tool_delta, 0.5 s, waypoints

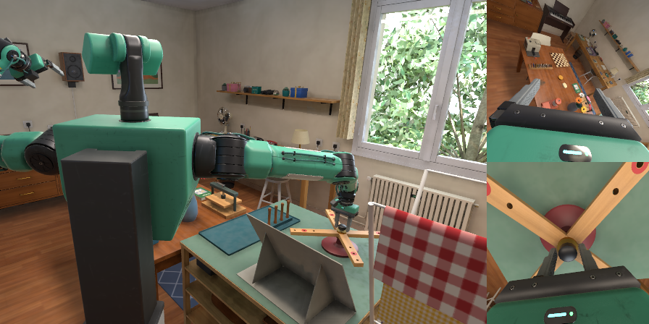R 483 673 1235, 0 100 0, -73 -1 68, 45. L -785 39 1218, 4 44 90, 90 -41 16, 110. Base. Camera 786, 1 29 96, 100 -3 0

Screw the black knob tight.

R500500499501499489460 L500500500500500500500 B500500500
